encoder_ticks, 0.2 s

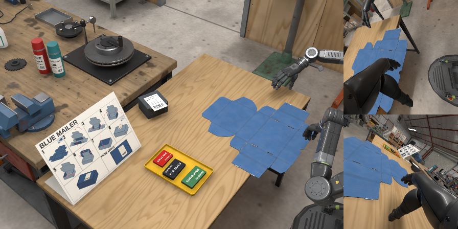R joints 49 64 -53 75 129 -52 -70, 527 -357 877, 20 31 -93, 56 74 37, 96, tips 15 -12 123, 21 105 124, 4 106 125, -13 107 122, -28 104 102. L joints 51 23 -60 129 53 -101 27, 296 12 894, -13 22 -97, -51 82 26, 96, tips 15 12 123, 21 -105 124, 4 -106 125, -13 -107 122, -28 -104 102. Torso joints 282. Base. Camera 421 1294 2093, 31 -67 -68, -91 -42 0
2611,2778,1450,2900,3511,1461,1246,96,15,-12,123,21,105,124,4,106,125,-13,107,122,-28,104,102,2629,2304,1367,3514,2646,903,2350,96,15,12,123,21,-105,124,4,-106,125,-13,-107,122,-28,-104,102,282,0,0,2048

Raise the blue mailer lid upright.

2614,2775,1449,2897,3508,1461,1248,96,15,-12,123,21,106,124,4,106,125,-13,107,122,-28,104,102,2629,2307,1369,3511,2648,905,2347,96,15,12,123,21,-106,124,4,-106,125,-13,-107,122,-28,-104,102,282,-3,-1,2052
